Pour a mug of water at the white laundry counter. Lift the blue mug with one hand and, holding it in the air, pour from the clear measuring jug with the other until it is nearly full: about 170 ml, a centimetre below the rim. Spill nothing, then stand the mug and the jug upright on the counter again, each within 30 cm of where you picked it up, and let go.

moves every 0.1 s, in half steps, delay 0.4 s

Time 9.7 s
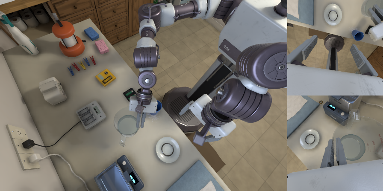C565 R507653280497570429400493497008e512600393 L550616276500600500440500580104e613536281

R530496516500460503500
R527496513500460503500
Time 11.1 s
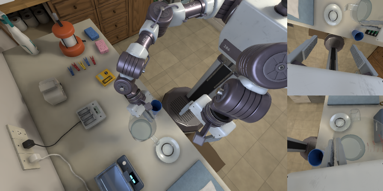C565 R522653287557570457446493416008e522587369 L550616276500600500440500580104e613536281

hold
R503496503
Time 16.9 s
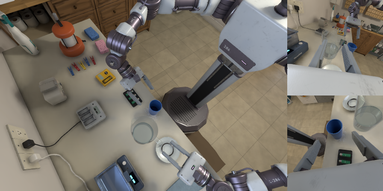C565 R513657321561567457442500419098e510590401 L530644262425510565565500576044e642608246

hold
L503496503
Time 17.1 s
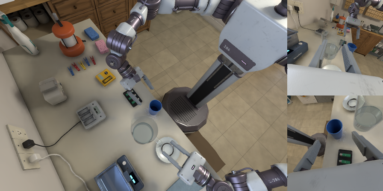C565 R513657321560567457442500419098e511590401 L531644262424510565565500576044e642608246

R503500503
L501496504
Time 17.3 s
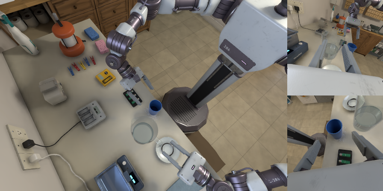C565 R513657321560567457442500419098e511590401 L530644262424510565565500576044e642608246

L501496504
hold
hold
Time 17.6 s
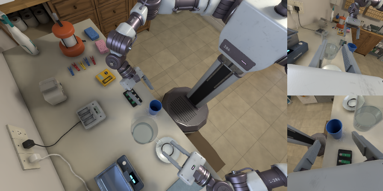C565 R513657321560567457442500419098e511590401 L531643262424510565565500576044e642608246

R514508494 L499508507
R525520486 L490518513
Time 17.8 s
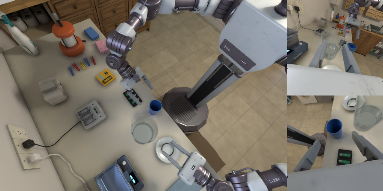C565 R513658321560567457442500419098e511590401 L530643262424510565565500576044e642608246

R544540473 L479532521500496500500
R554554463e506538480 L470536527500494500500
R560560461e507544476 L469534531500494500500
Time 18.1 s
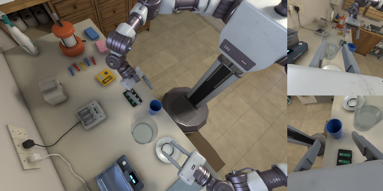C565 R513658321560567457442500419098e511590401 L530643262424510565565500576044e642608246

R552554465 L470524530
R543544475 L474516525
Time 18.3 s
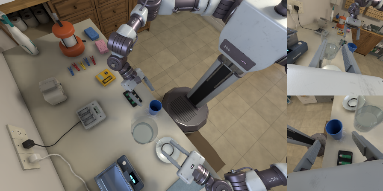C565 R516660319560567457442500419098e511593400 L529646264424510564565500576044e640610247

R533532482 L480510523
R518520490 L489506514
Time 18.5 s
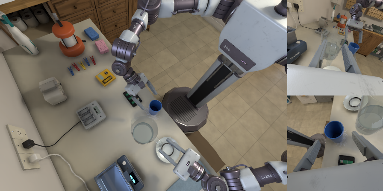C565 R522667315561567457442500418098e511598398 L526650266423510563563499578044e637613248

R511512494 L493500510
hold
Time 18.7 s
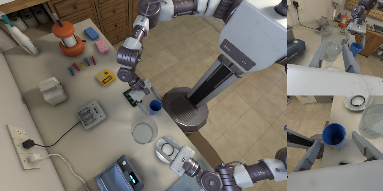C565 R527672311561567457442500418098e512602396 L523652269422510562562500578044e635615249

hold
L503498503
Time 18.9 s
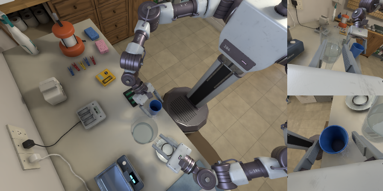C565 R530675310561567457442500418098e512604395 L520653271422510562562500578044e633615250

hold
R503498503
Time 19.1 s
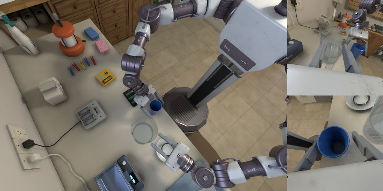C565 R530676309561567457442500419098e512604395 L520654271422510562562500578044e633616250

R503498503500500500460 L501498501500500500460
R503498503500500500460 L501498501500500500460
R503498503500500500460 L503498503500500500460
R501498501500500500460 L503498503499500501465
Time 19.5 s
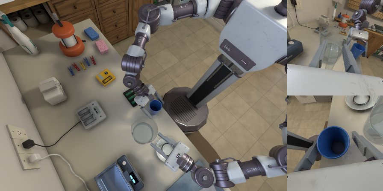C565 R530676309560567457442500419098e512604395 L520654271422510562562500578044e633616250

R501498501500500500463
hold
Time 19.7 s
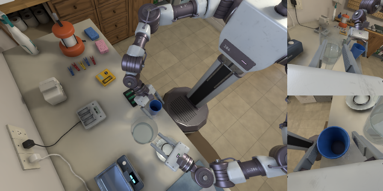C565 R530676309560567457442500419096e512604395 L520654271422510562562500578039e633616250

L501498504500500500500
hold
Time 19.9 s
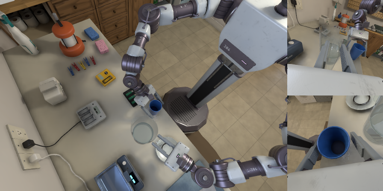C565 R530676309561567457442500419081e512604395 L520654271422510562562500578023e633616250

hold
hold
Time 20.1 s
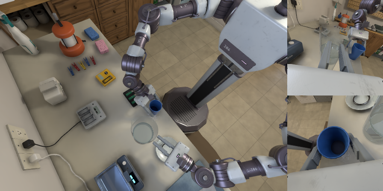C565 R530676309561567457442500419063e512604395 L520654271422510562562500578022e633616250

R503496503 L499494504499500499500
R503490503 L496490507496500496500
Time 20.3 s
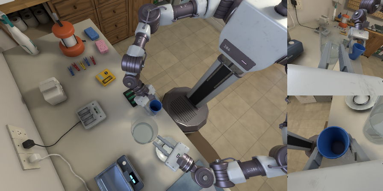C565 R530676309561567457442500419063e512604395 L520654271422510562562500578022e633616250

R503478503 L491474511493500490500
R500464503 L487450516489500486500e480430491
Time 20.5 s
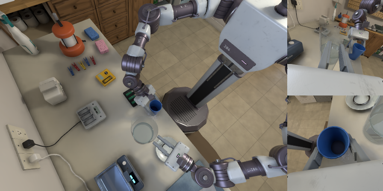C565 R530676309561567457442500419062e512604395 L520654271422510562562500578022e633616250

R501454501499502501500 L489424520487502484500
R501448501499504501500 L496404521484502484500
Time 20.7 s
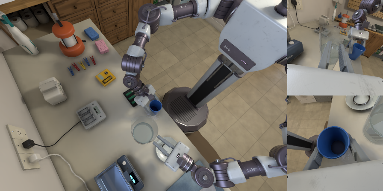C565 R530676309561567457442500419062e512604395 L520654271422511562562500578022e633614250

R500448497500508500500 L518406521486502483500
R497450492499512499500 L544412519484502484500
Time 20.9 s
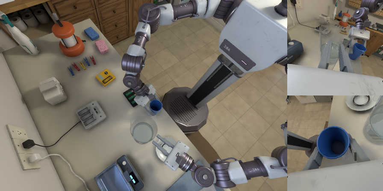C565 R530674309560567457442500419062e512602396 L518652272423517561562499579022e632607248

R496456484499516499500 L565424517486502483500
R493460482500516500500 L578434516486502483500e552414499
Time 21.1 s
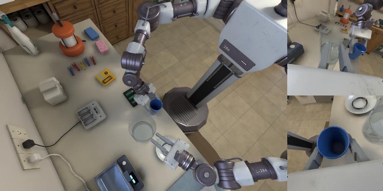C565 R530670309560567456441500419062e511600398 L517644274425526560562499578022e632595247

R493466479500518500500 L585442517487504484500
R492472480500518500500 L590454517486504486500e562448500
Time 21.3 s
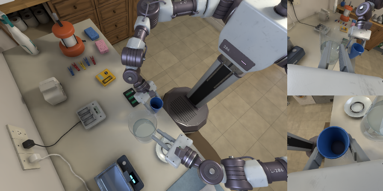C565 R530665308558567455439500421062e511599399 L519636276427535559563499578022e635584246

R492480483499516499500 L588464517486504486500
R492486486497514500500 L576474517489504486500
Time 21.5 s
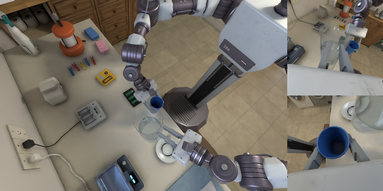C565 R529660306556567451434500425062e511598401 L526629277430544557563500578022e641574246

R496492490499512501500 L554482514493502490500
R499494496500508500500 L528490511494502494500
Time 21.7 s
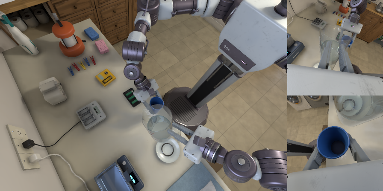C565 R528657304553567448430500429062e511598401 L535624279434551555564500577022e648568246

R499496499 L508494509497500497500
L501494504499500499500
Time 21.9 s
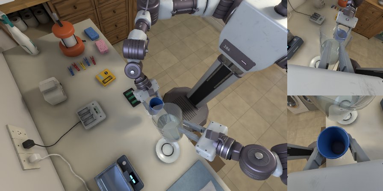C565 R527656302550567445426500433062e511598402 L543621280438558552564500576022e654564247

hold
hold
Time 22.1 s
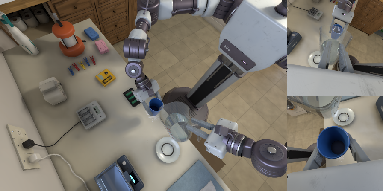C565 R526655301548567443424500436062e511598402 L548620282440562551565500576022e656562247

hold
hold
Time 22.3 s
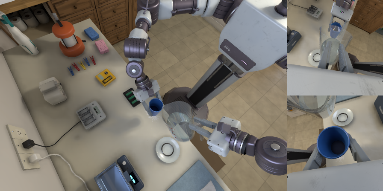C565 R526655300548567443423500436062e511598402 L549620282441563550565500576022e656561248

hold
L501496504
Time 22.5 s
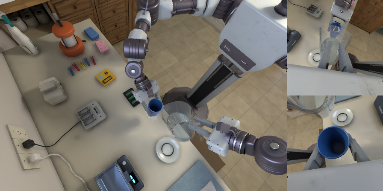C565 R526655300548567443423500436062e511598402 L548620282441564550565500576022e656561248

R503498503
L501496504
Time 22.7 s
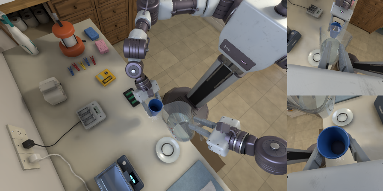C565 R526655300548567443423500436062e511598402 L549620282441563550565500576022e656561248

L501496504
hold
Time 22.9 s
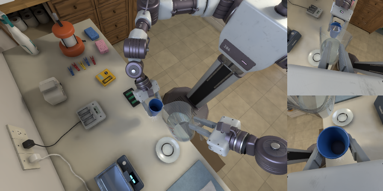C565 R526655300548567443423500436062e511598402 L549620282441563550565500576022e656561248

hold
L497492508494500494500
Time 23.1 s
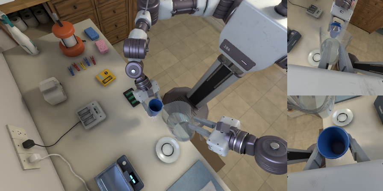C565 R526655300548567443423500436062e511598402 L548620282441563550565500576022e656561248

L490490513489500486500
L483490520484500482500
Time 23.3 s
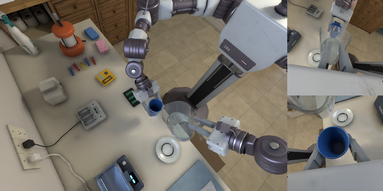C565 R526655300548567443423500436062e511598402 L548620282441563550565500576022e656561248

L480496523485500482500
L482494524485500482500
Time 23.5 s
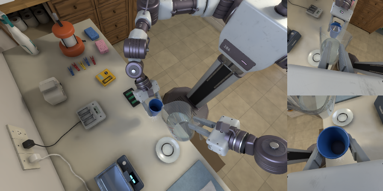C565 R526655300548567443423500436062e511598402 L548620282441564550565500576022e655560248

L484490521485500482500
L486484517483500483500
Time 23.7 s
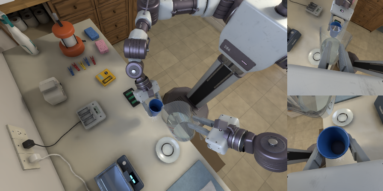C565 R526655300548567443423500436062e511598402 L547619283446570547565499576022e649555251

L489482514483500483500
L490482513484500484500e446462548
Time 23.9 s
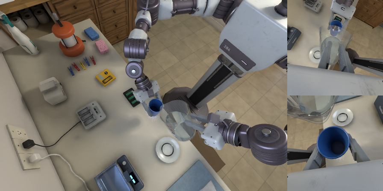C565 R526655300548567443423500436062e511598402 L545620285451576543565499576022e643551254

L491484511487500487500e455470542
L496490507492500491500e466480531
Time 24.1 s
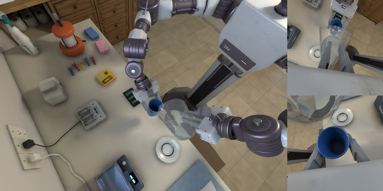C565 R526655300548567443423500436062e511598402 L543619287457582538565499576022e638546258

L500492506494500494500
L501494501
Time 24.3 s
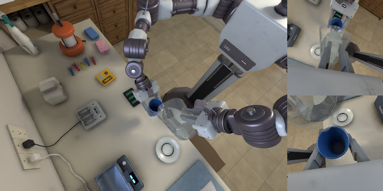C565 R526655300548567443423500436062e511598402 L542618288462586533565499576022e633542263

L503492503497500497500
L503492503497500497500
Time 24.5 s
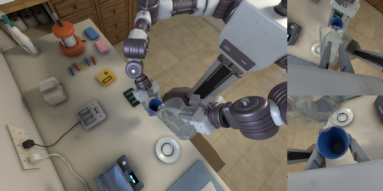C565 R526655301548567443423500436062e511598402 L540617289466589530565499576022e630540266

L501492504497500497500
L499494504497500497500
